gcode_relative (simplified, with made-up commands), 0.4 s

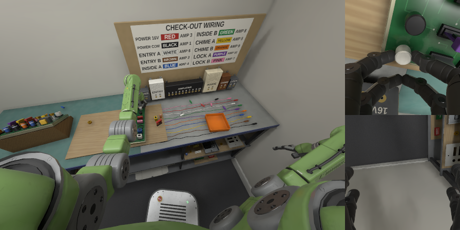R 319 -543 126, 0 0 -100, 98 20 0, 126, tips 18 -74 147, 18 74 147, -18 74 147, -18 -74 147. L 681 306 58, 15 9 -98, -48 88 1, 17, tips 19 17 146, 18 -16 145, -18 -6 143, -18 6 143. Base. Camera 107 5 706, 62 5 -79, 9 -100 0

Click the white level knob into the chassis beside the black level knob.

T1 G91 G1 X-0.4 Y0.1 Z0.2
T2 G91 G1 X-0.1 Y-0.1 Z7.2 A-0.5 B0.2 C-0.1 S25.1
T2 M100 (thumb) 0.1 8.1 0.7
T2 M100 (index) 0.0 -7.4 0.5
T2 M100 (middle) 0.0 -10.4 1.9
T2 M100 (ring) 0.0 10.4 1.9
